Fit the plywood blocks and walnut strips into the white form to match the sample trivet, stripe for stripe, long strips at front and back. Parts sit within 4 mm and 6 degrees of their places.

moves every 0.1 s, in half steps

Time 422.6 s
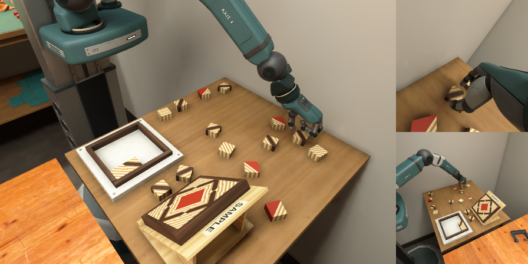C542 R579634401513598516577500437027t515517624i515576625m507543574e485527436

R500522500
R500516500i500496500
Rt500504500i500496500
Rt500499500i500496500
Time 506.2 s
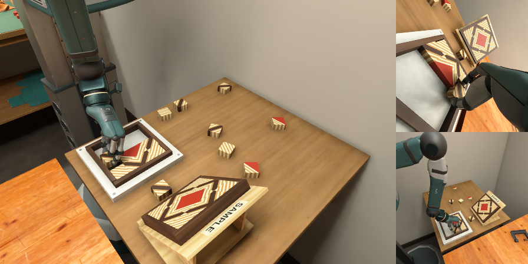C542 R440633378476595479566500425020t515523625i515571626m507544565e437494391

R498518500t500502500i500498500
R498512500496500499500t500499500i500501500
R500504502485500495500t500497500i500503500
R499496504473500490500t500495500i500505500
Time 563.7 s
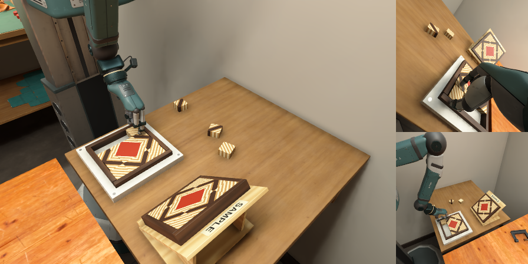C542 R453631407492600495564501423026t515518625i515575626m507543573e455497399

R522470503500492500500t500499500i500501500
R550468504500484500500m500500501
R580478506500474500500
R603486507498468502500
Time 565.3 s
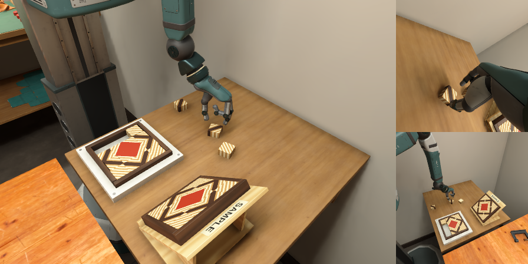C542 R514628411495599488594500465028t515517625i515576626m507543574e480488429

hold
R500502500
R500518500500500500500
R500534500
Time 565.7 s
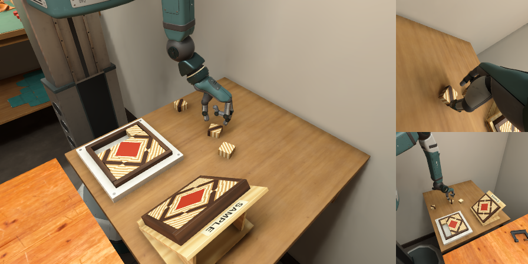C542 R514630411495599488594500465028t515517625i515576626m507543574e480489429

R500538500
R500530500
R498520502
R498512500
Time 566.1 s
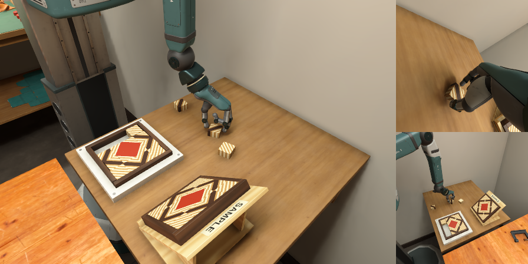C542 R514636411495599488594500465028t515517625i515576626m507543574e482496428

hold
R500502500
Rt500506500i500494500
hold
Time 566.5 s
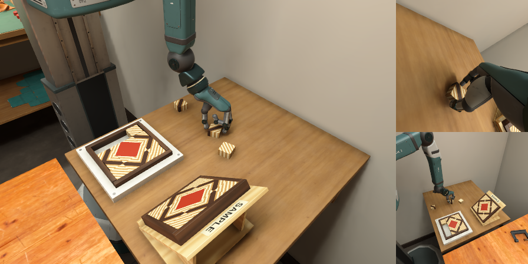C542 R514637411495599488594500465026t515518625i515575626m507543574e482497428

Rt500506500i500494500
Rt500501500i500498500
Rt500504499i500494499m500500499
Rt500507498i501492498m500500497
hold
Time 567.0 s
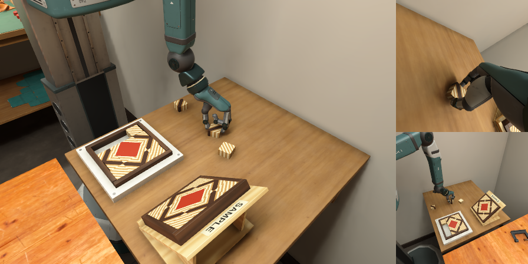C542 R514637411495599488594500465020t515522624i515570625m507543573e482497428

Rt500508499i501492499m500500497
Rm500500497
Rt501508499m500500497
Ri501492498m500500497
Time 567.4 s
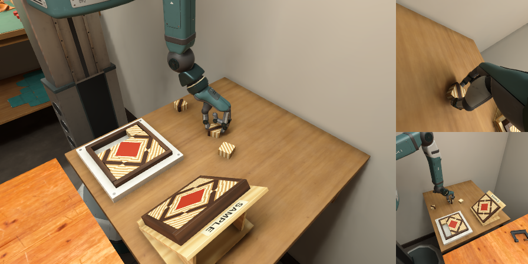C542 R514637411495599488594500465020t515522625i515570626m507544569e482497428

R500500500498498500500
R500500502491488502500m500500497
R501502504485478505500
R501502504483474505500
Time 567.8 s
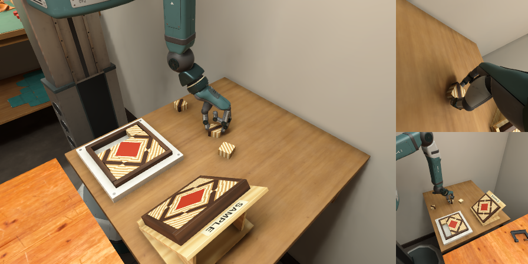C542 R514637411495598482596500473020t515522625i515570625m507544566e482497428

R499498504483476505500m500501498
R498480502489486502500
R492460498
R465450493500506500500
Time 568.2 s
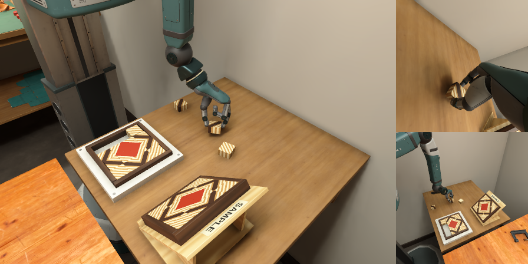C542 R513632411496596473599500483021t515522625i515570625m507545564e482494429

R435450489504514501500
R410458483506520501500
R394468480506524501500
R388480477504528501500
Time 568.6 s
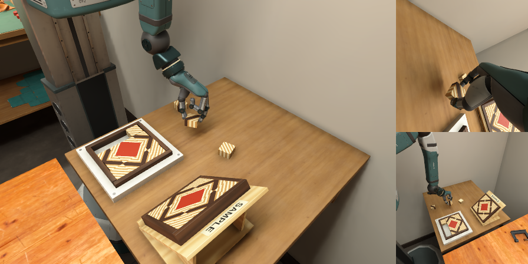C542 R494624408491597478595501468021t515522625i515570625m507545564e474484424

R386486476504530501500
R384492476506532501500
R382496476506534501500
R382500476506536501500
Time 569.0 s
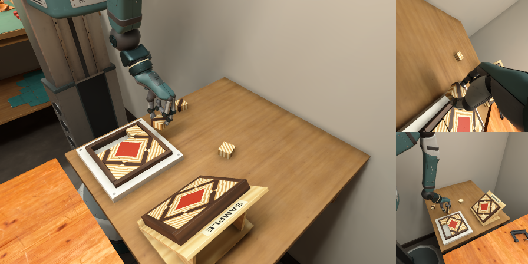C542 R470622404487598484584503447021t515522625i515570625m507545564e464482413

R384502476504538501500
R394508478504536501500
R408510481504534501500
R428512485502526500500
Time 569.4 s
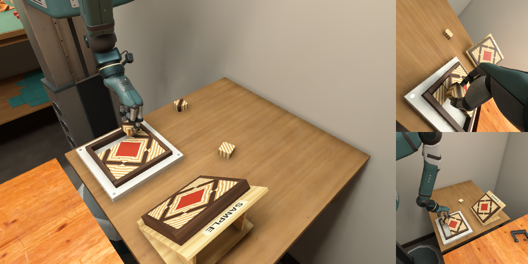C542 R449624401484598491568505427021t515522625i515570625m507545564e450485401

R447512489502520500500
R471510494
R489504496
hold
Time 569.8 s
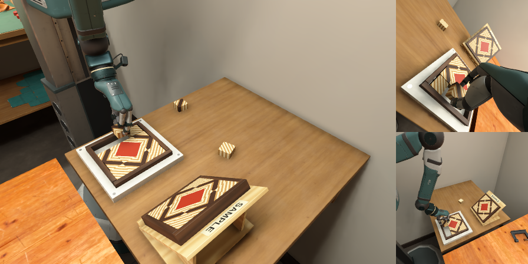C542 R444625400483598493563506423021t515522625i515570625m507545564e445488397

hold
R500506500504500503500
R502512500509498506500
R502514498
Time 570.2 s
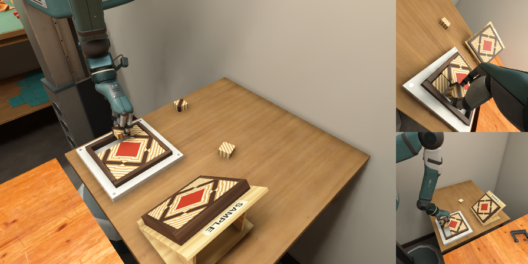C542 R444627400481598496564510424021t515522625i515570625m507545564e445488397

R502514498
R504510501
R506506499498500498500
R504506501495500497500
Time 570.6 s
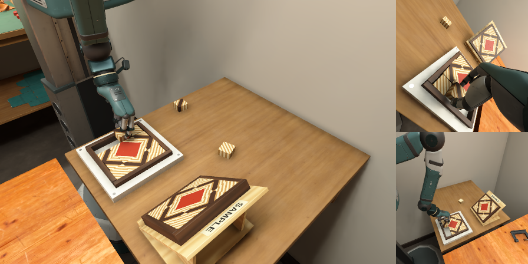C542 R445629399481598496564509424021t515522625i515570625m507545564e445490397

R501508504491500496500
R499510506491500494500
R496510507491500496500t500506499i500495499
R497506505495500497500t500502500i500498500
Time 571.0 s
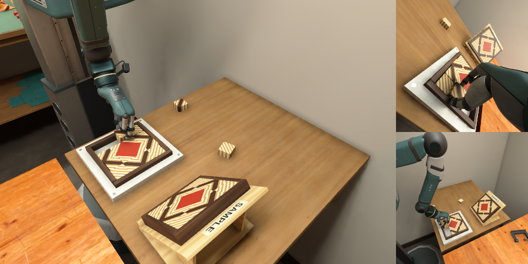C542 R445631400484598490564502423021t515522625i515570625m507545564e447496395

Rt500499500i500501500
Rt500497500i500503500
Rt500496500i500504500
hold
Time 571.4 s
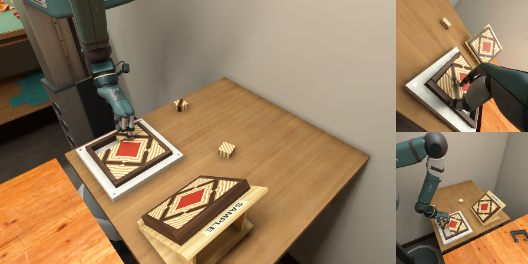C542 R445631401485598489564502423026t515518625i515574626m507545564e447497395

Rm500499503
Rt500500499m500500506
Rt500501500m500499507
Rm500500506
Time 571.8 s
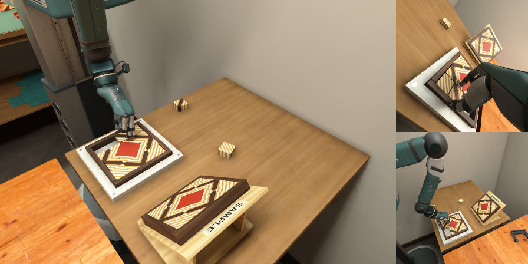C542 R445631401485598490564502423026t515518624i515575626m507544570e447497395

Rm499500504
hold
Rm500500502
R500498500m500500501
R505484505500500498500
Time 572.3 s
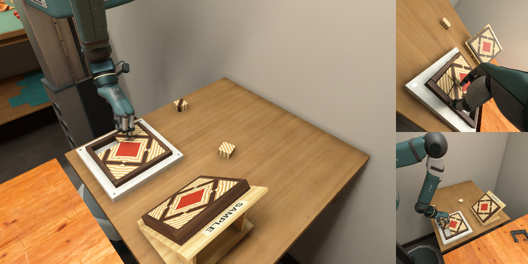C542 R445631401485598490564502423026t515518625i515575626m506544574e447497395

R512472513501502494500t500499500i500501500
R530470535505504487500
R546478554508506479500
R561486570512506472500
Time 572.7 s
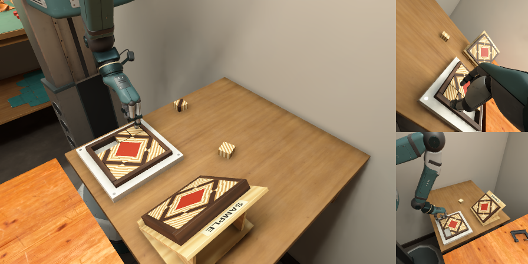C542 R453625409496600494561498421027t515518625i515576626m506544574e453493399

R570492578515506468500
R571498582517504467500
R569502582519504469500
R571506582523502470500
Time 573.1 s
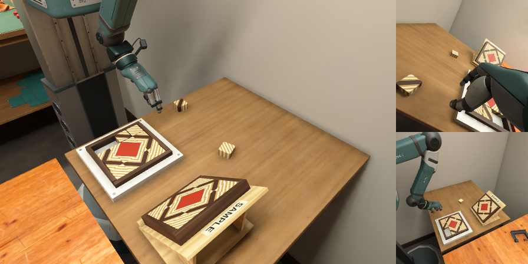C542 R466625424516599504558494419027t515518625i515576626m506544574e471499412

R570510578524502472500
R563512570523502476500
R554514562521502480500
R541514547518500483500
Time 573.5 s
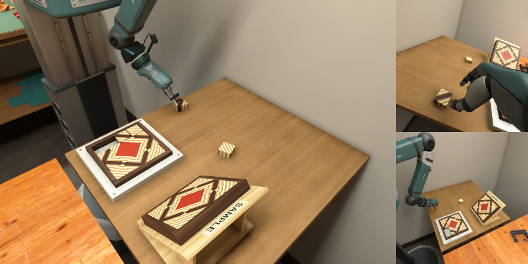C542 R481627441534592521556498417027t515518625i515576626m506544574e484505428

R530514535513500488500
R517508518
R505502507502500498500
hold
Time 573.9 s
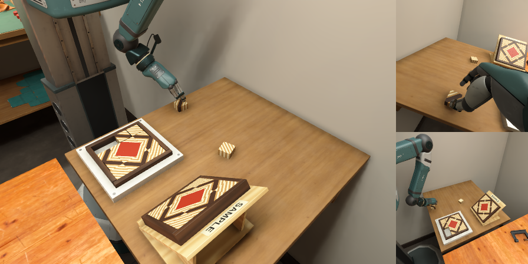C542 R484628444537589525556500417027t515518625i515576626m506544574e487508433

R500500500
R500504500
R502520500
R504534503500500498500
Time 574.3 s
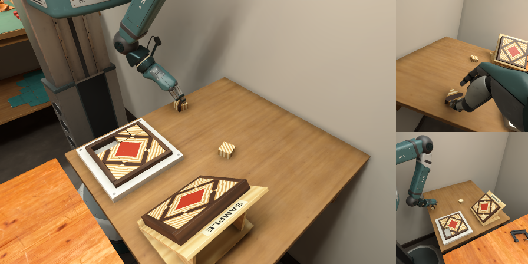C542 R484631444538589525556500417027t515518625i515576626m506544574e488509433

R505536503
R505530503502500498500
R504522503
R502512500
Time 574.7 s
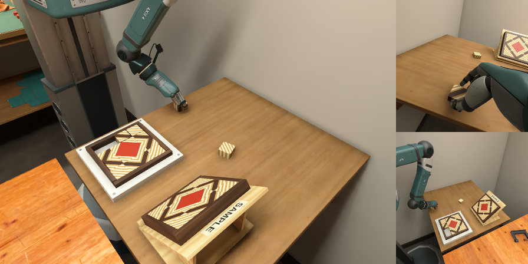C542 R485637445538588526556500417027t515518625i515576626m506544574e489516434

R500506500
hold
hold
Rt500506500i500494500
hold
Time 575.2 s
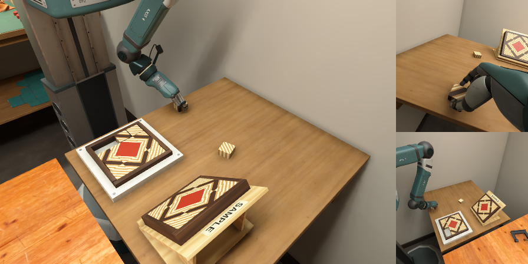C542 R485638445538588526556500417026t515519625i515575626m506544574e489517434

Rt500506500i500494500
Rt500501500i500498500
Rt500505499i500494499m500500499
Rt500507498i501492498m500500497
hold
Rt500508498i501492498m500500497
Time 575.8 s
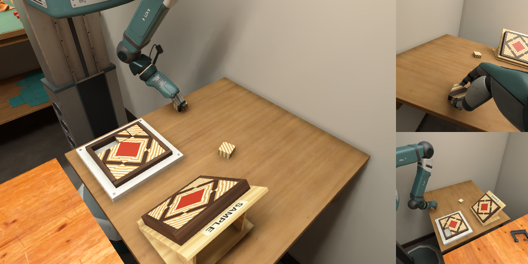C542 R485637445538588526556500417020t515522624i515571625m506544571e489517434

Rm500500497
Rt501508499m500500497
hold
R500498500498498502500m500500497
R502498500492490509500
R504500501489480516500
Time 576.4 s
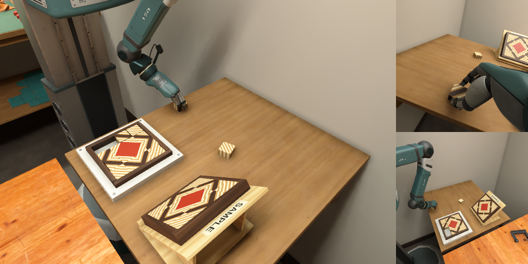C542 R485637445535590526559500419020t515522624i515571625m506544567e489516435

R506500501484474519500m500501498
R506498501484472519500
R504498503484472517500
R504498503482470517500
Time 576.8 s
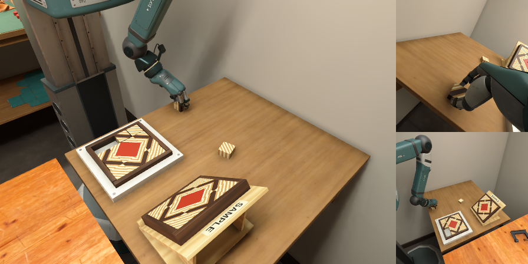C542 R486637445519596520573500432020t516522624i515571625m506545565e489509436

R504500503483470515500
R504500503483470513500
R504500503481470510500
R504498503481468510500
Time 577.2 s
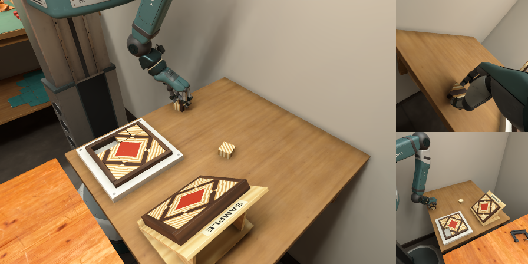C542 R486637445506599510587500450020t516522624i515571625m506545565e489505438

R501500504481468510500
R501500504482468509500
R501500504480468506500
R501500504480470506500
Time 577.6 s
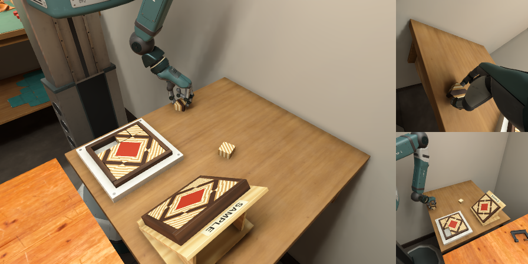C542 R486637445499600498595500469020t516522624i515571625m506545565e490503441

R499500504481470504500
R499500506479470504500
R499502506479468502500
R499502504479470502500
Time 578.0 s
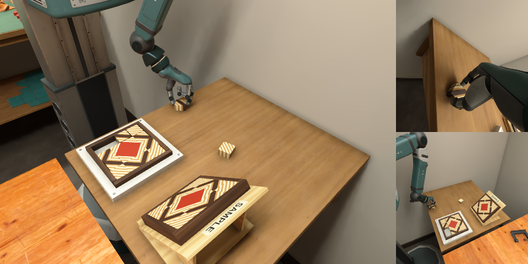C542 R486637446498598483600500491020t516522624i515571625m506545565e491504443

R499502504478470499500
R499502504478470497500
R497502505476470497500
R497498504478474497500
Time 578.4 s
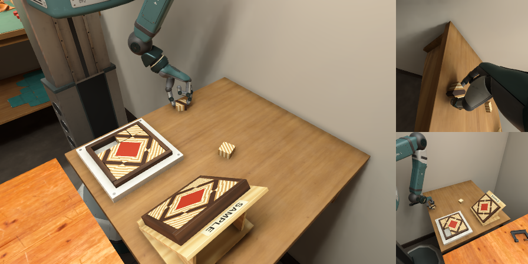C542 R486637446506593465599500516020t516522624i515571625m506545565e492507446

R496480501486484497500
R493460494496498499500
R475450472502514500500
R456450448506528501500
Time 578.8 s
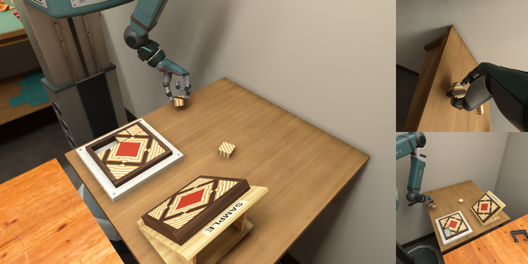C542 R484630444507591460598500519020t516522624i515571625m506545565e491502444

R440458426508542502500
R434468413508548502500
R434478403508552502500
R438486397508554502500
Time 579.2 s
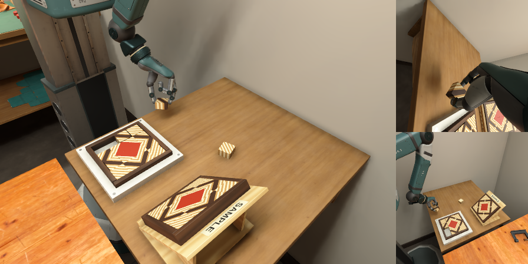C542 R472624430496593464600501491020t516522624i515571625m506545565e479494424

R429492401508554502500
R417494407506554499500
R409498418506554499500
R406502423508554500500
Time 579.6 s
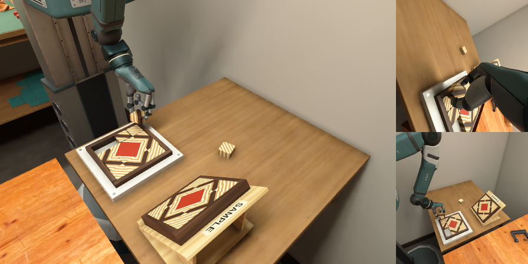C542 R457622411483595474588503453020t516522624i515571625m506545565e459489405

R415508429506548499500
R429510430504542499500
R445512442504532499500
R461512459502522498500
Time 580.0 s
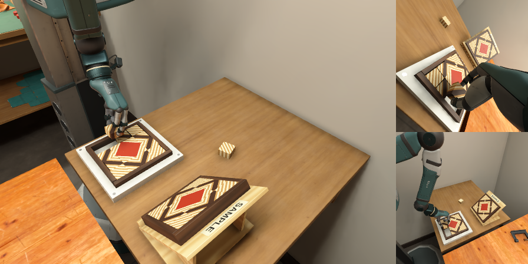C542 R440624396478597486567505426020t516522624i515571625m506545565e440488395

R478508479
Rt499508498
R498500500500500502500
hold
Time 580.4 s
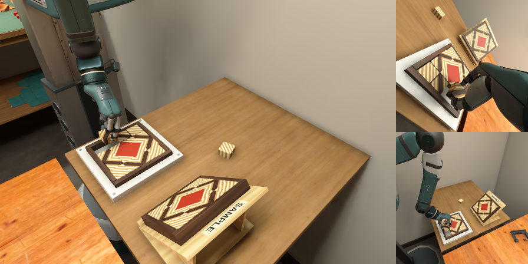C542 R437625394477597488563505423020t515522624i515571625m506545565e437488394

hold
R500508500504498503500
R502516500505496505500
R504518501505496503500
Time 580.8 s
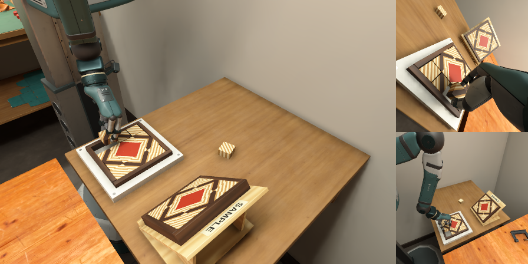C542 R437627394476596489564508424020t514522624i515571625m506545565e437489393

R502516500
R504510501
R504506499498500498500
R504506501495500497500
